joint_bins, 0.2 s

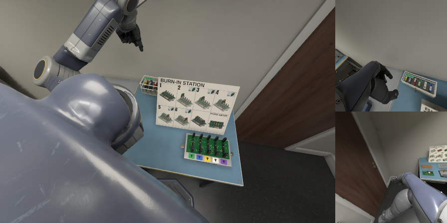R joints 88 87 -27 104 83 -98 79, 406 -411 586, 58 48 -67, 61 -79 -4, 96, tips 15 -12 123, 21 106 124, 4 106 125, -13 107 122, -28 104 102. L joints 91 86 -58 101 55 -106 78, 384 542 420, 21 -7 -98, -17 -99 4, 21, tips 15 -22 124, 15 -71 125, 6 -44 75, -10 -40 66, -22 -39 60. Torso joints 734. Base. Head 45 56. Camera 82 51 724, 40 40 -83, 71 -70 0

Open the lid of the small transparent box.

128 128 128 128 128 128 128 255 128 128 128 128 128 128 128 128 128 128 128 128 128 128 128 116 134 95 117 120 128 159 54 128 128 128 128 128 128 128 128 128 128 128 128 128 128 128 128 128 128 128 128 128
